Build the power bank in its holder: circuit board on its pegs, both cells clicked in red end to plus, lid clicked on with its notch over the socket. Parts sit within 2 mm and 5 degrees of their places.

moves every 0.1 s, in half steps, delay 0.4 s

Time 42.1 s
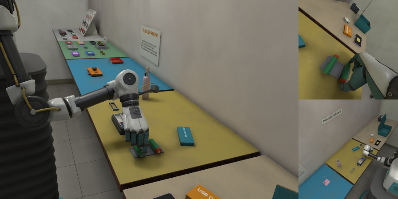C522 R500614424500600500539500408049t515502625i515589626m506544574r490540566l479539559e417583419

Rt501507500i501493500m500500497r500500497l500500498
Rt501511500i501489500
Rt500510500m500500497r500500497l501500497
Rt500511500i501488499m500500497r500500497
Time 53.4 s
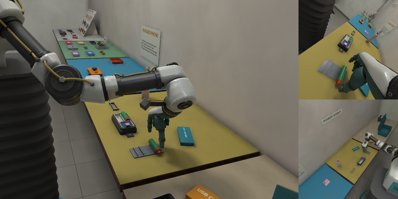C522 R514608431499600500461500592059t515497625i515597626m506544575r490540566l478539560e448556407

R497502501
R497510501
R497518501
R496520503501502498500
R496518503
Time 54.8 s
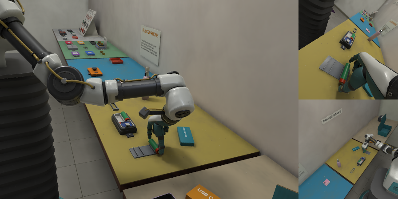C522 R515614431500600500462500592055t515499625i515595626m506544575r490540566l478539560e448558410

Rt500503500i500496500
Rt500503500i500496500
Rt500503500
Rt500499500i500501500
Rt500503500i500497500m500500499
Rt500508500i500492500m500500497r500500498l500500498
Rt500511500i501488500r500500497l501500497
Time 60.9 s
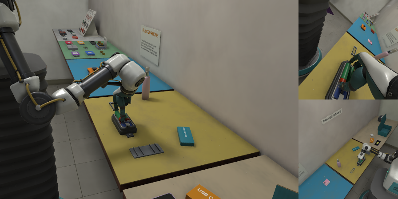C522 R479609473500600500462500592045t515505625i515587626m506545563r490543556l478541551e424579414

Rt499500500i501500500
Rt500498500i501502500
Rt500496500i500504500
Rt500496500i500504500
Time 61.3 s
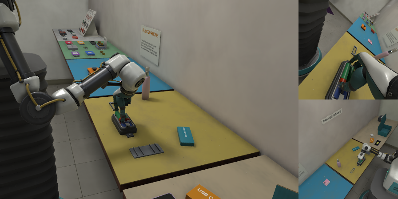C522 R479610473500600500462500592045t515505625i515587626m506545563r490543556l478541551e424579414

hold
Ri500502500m500500502r500499501l500499501
hold
R499486502
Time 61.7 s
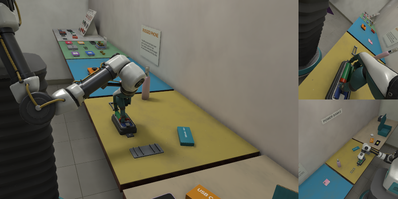C522 R479610473500600500462500592050t515502625i515591626m506545563r490543556l478541551e424579414

R499466502
R499462502m500499503r500500503l501500502
R499476502m500499505r500499504l501498503
R499492502m500500506r500499503l501499505
Ri500501500m500500506r500497504
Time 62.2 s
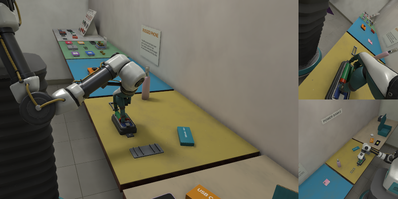C522 R479608473500600500462500592053t515500625i515593625m506545565r490542557l478540552e424579414

Rl500500503
Rt500505500i500494500m500500503r500500505l500500503
Rt500511500i500488500
Rt500511500i500489500
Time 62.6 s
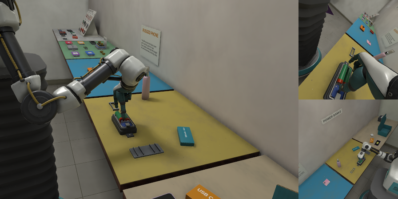C522 R479604473500600500462500592053t515500625i515594625m506544570r490541561l479539556e426577413

Rt500511500i500489500
Rt500510500i500495500
Rt500502500i500495500
Rt500502500i500496500
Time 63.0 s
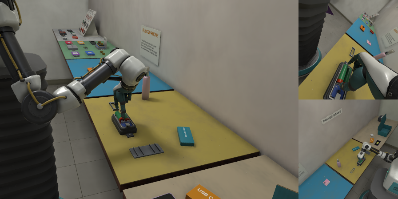C522 R479605473500600500462500592042t515507625i515585626m506544574r490540566l479539559e426577413

Rt500498500i500499500
Rt501505499i501495499m500500499r500500499l500500499
Rt500503500i500498500m500499500r499500500l501500500
Rt500504500i500495500
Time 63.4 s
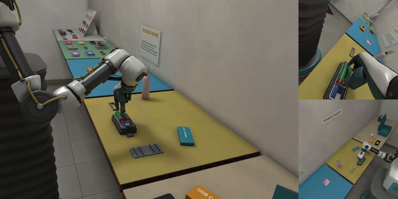C522 R479605473500600500462500592029t515516625i515578626m506544574r490540566l479539560e426577413

Rt500499500i500501500
Rt500499500i500501500
R497506501t500499500m500501500
R497516501r501500500
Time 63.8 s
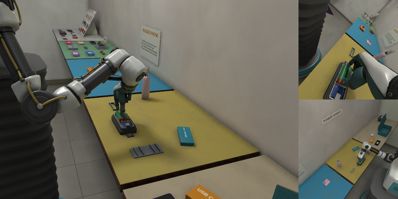C522 R479605473500600500462500592024t515519624i515574625m506543574r490540566l479539559e426577413

R498520504
R499520502
R499520502t500501500
R497526501
R498528499t500502500
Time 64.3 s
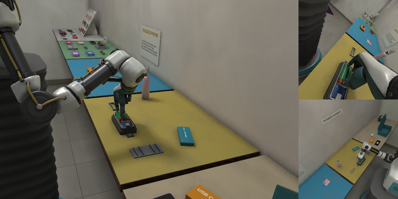C522 R479606473500600500462500592025t515518624i515574625m506544574r490540566l479539560e425578413

R500528500498502504500
Rt500503500i499502501
Ri500501501
Rt500507500i500496500m500500499r500500499l500500499
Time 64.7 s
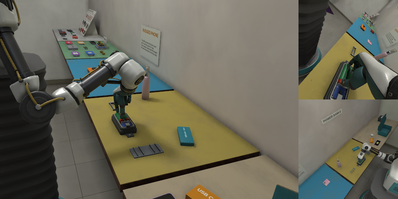C522 R479608473502600501462500592026t515517624i515573625m506544574r491540566l479539560e425578414

R501514498t501511499i501492499m500500497r500500497l500500497
R501492498t501513498i501490498
R516476495499514502500t501510499i501492499
R543462490500538500500t500496501i499506501m500500501r499500501l500500501
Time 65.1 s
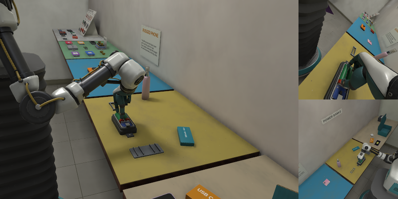C522 R479608473501600500462500593026t515517624i515573625m506544574r491540566l479539560e425579415

R564466483501558498500t499483502i499518502m500500502r499500502l500500502
R575480479501566498500t499481501i499520501m500500502
R576492477500568500500m500500502r500500502l500500502
R578496478500568500500
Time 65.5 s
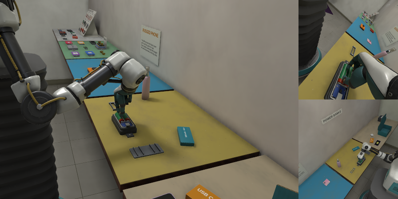C522 R480606473500600500465500594012t516527623i516565624m506544571r491540563l479539557e426577413

R579496479501570498500
R579496479499568497500
R579496479499568497500
R579498479498570499500
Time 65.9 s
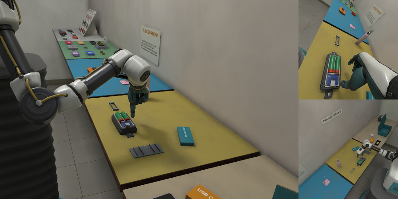C522 R495602468499600500509500600040t515509625i515585625m506544573r490540565l479539559e429573406

R579498479498570499500
R578496478499568497500
R578496478499568497500
R578498478498570499500
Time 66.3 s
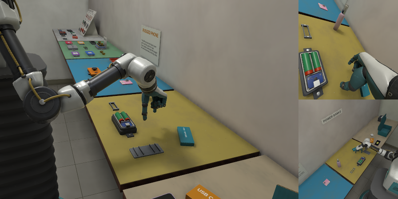C522 R512602463500600500555500584043t515507624i515587625m506544574r490540566l479539560e431573409

R577508480498568499500
R571522482499564497500
R556534485499550497500
R533538492498530499500
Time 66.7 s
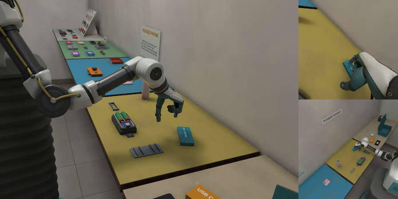C522 R528602458499600500588500548043t515507624i515587625m506544574r490540566l479539560e435574420

R511530496498514499500
R500514500
hold
hold
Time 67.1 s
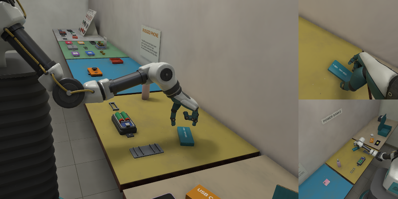C522 R543606454500600501600500506043t515507624i515587625m506544574r490540566l479539560e442571433

hold
hold
hold
R496494498
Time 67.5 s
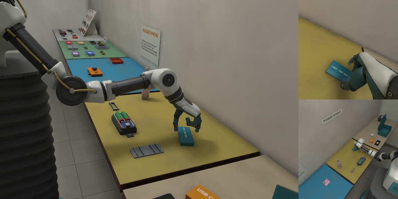C522 R545611453500600500600500500043t515507624i515587625m506544574r490540566l479539560e442571436

hold
hold
hold
R496506503
R496516503
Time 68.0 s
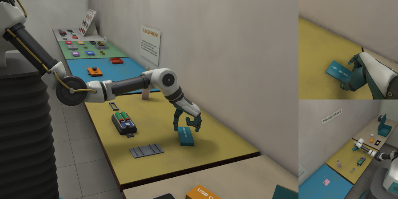C522 R545611453500600500600500500043t515507624i515587625m506544574r490540566l479539560e442571436

R496522503
R497522501
R497516501
R497512501
hold
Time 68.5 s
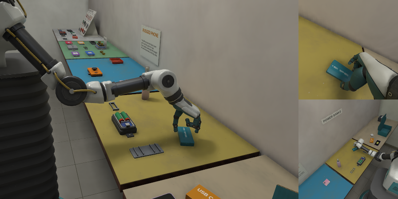C522 R545612453500600500600500500043t515507624i515587625m506544574r490540566l479539560e442571436

hold
hold
Rt500506500i500495500
hold
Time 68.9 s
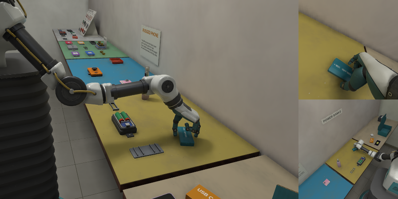C522 R545617453500600500600500500043t515507624i515587625m506544574r490540566l479539560e442572437

Ri500495500
Rt500503500i500495500
Rt500503500i500495500
Ri500495500
Rt501503500i500495500
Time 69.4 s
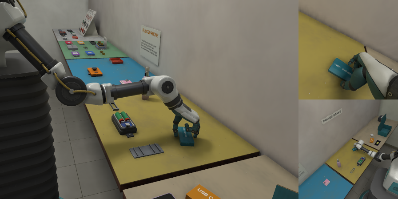C522 R545617453500600500600500500037t515511625i515583625m506544574r490540566l479539560e442572437

Rt501501500i500498500
Rt501506499i501495499m500500499r500500498l500500499
Rt500511499i501491499m500500497r500500497l501500497
Rt500512499i501490499
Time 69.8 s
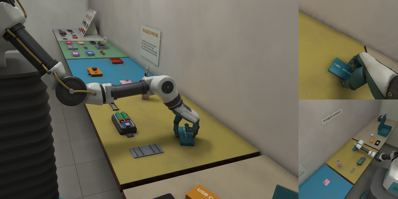C522 R545617453500600500600500500031t515514625i515578625m506544574r490540566l479539560e442572437

Rt500512498i501488498m500500497r500500497l501501497
Ri501487498m500500497r500500497l501500497
Rm500500497l500500498
Rm500500497r500500497l500500498
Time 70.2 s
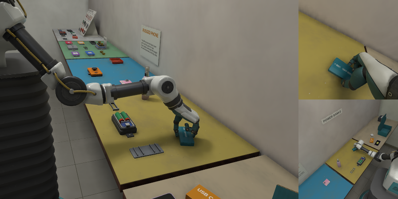C522 R545617453500600500600500500030t515515624i515577625m506544572r490540564l479539558e442572437

R497494501
R497484501t501512499m500500497r500501497l500501498
R497472501
R496458500500498500500m500500497r500501498l500501498
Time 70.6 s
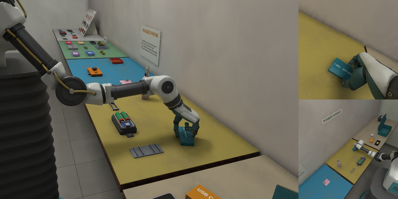C522 R545617453500600500600500500029t515515624i515576625m506544569r490540561l479539555e442572437

R487446498500492500500
R468436493500472500500
R445436489500450500500m500501498r500501499l500501499
R432454484500436500500
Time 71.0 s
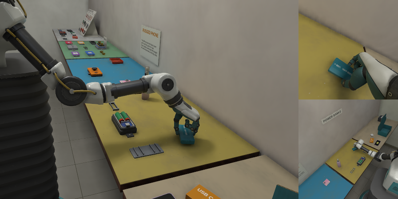C522 R545614453500600500600500500029t515515624i515576625m506544565r490541558l478541553e442571437

R425476485500430500500
R422490486499428502500r499501499
R424492487501428503500
R424492487502428501500
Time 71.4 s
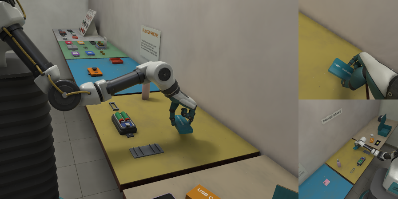C522 R538602452501600500597500524030t515515624i515576625m506544563r490541557l478542551e439572427

R422492486502428501500
R422492486502428501500
R425492485501428503500
R425492485501428503500
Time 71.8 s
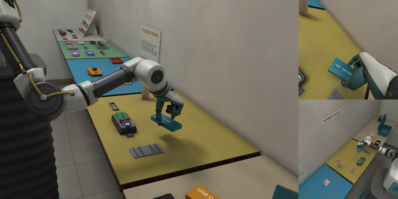C522 R522600449500600499573500568030t515515624i515576625m506545562r490542556l478542551e434569405

R427494486501428503500
R427494486502430501500
R427492486502430501500
R427492484499432502500
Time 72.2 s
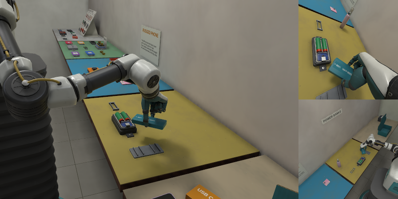C522 R507599446501600499530501595030t515515624i515576625m506545562r490542556l478542551e431556386

R436494486499438502500
R449494490501450503500
R463494493501464503500
R481496497500480500500
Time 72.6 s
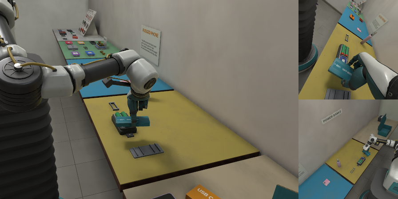C522 R492599443501600500480500598030t515515624i515576625m506545562r490542556l478542551e432546379

R491498500
hold
hold
hold
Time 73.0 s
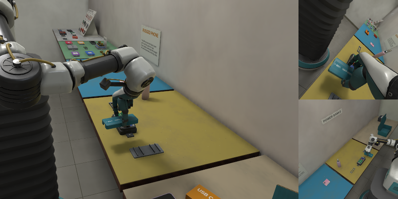C522 R482598440500600500450500587030t515515624i515576625m506545562r490542556l478542551e432544377

hold
hold
R501498503
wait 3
B499499502
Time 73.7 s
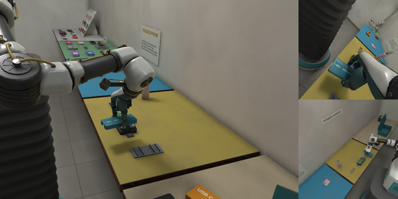C522 R482598440500600500449500586030t515515624i515576625m506545562r490542556l478542551e432544377

B497496508
B495492518
R498498499 B492487528
B489483538
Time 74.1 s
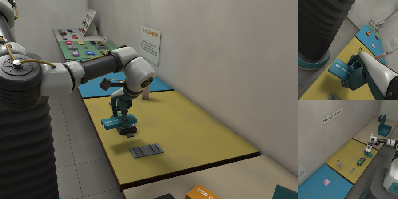C522 R482598440500600500449500586030t515515624i515576625m506545562r490542556l478542551e432544378

B486478547
B484475555
B482472561
B480469567
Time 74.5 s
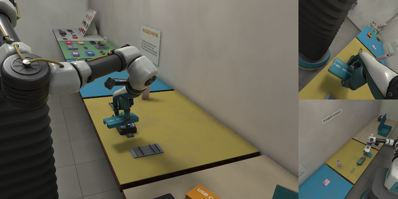C522 R484598444500600500444500583030t515515624i515576625m506545562r490542556l478542551e436544377

B479466571
B479464575
B479464576
B479464577
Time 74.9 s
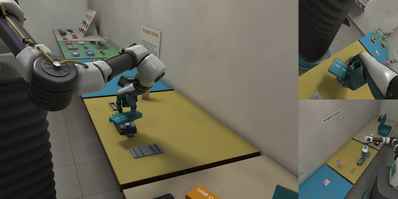C522 R488598451500600500431500572030t515515624i515576625m506545562r490542556l478542551e451544378

B478464579
B479465576
B479466573
B481468568
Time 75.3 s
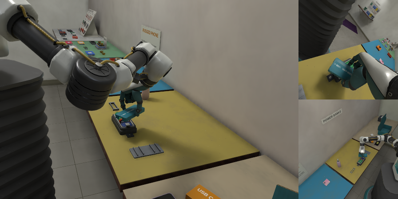C522 R491598461500600500417500555030t515515624i515576625m506545562r490542556l478542551e471544382

B482471563
B484474557
B485477549
B488481541
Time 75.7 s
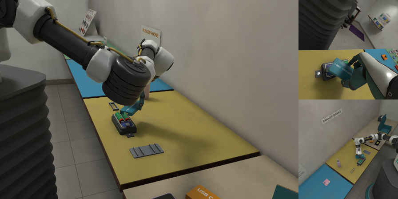C522 R491598473500600500406500535030t515515624i515576625m506545562r490542556l478542551e490544391

B491486531
B493490523
B496494512
hold
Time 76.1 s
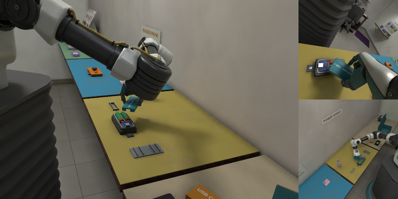C522 R491598481500600500402500520030t515515624i515576625m506545562r490542556l478542551e503544401

hold
hold
hold
hold
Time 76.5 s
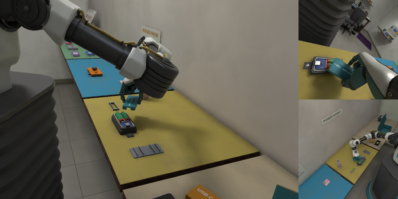C522 R490598483500600500401500514030t515515624i515576625m506545562r490542556l478542551e508544405

R496500489500490500500
R488502479500476500500
R479506465500462500500
R476510457500450500500
